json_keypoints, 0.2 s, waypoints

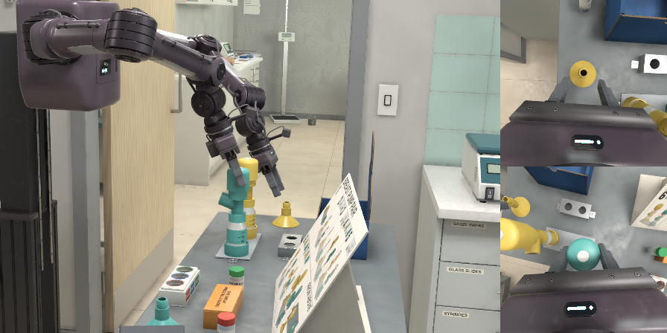R 502 -80 1061, 36 12 -92, 33 -94 0, 55. L 563 217 962, 43 -1 -90, -2 -100 0, 56. Base. Camera 809 -1736 1471, -16 96 -22, 98 17 3
{"right": {"points": [458.9, -94.7, 1171.8, 489.7, -44.2, 1060.8, 514.3, -115.2, 1060.8]}, "left": {"points": [511.4, 217.8, 1070.8, 562.0, 179.3, 962.2, 563.4, 254.8, 962.3]}, "base": [0.0, 0.0, 0.000]}

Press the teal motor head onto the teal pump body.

{"right": {"points": [458.4, -95.2, 1158.3, 489.8, -48.9, 1047.1, 511.6, -111.7, 1047.0]}, "left": {"points": [511.7, 217.7, 1070.7, 562.2, 179.3, 962.1, 563.5, 254.8, 962.2]}}
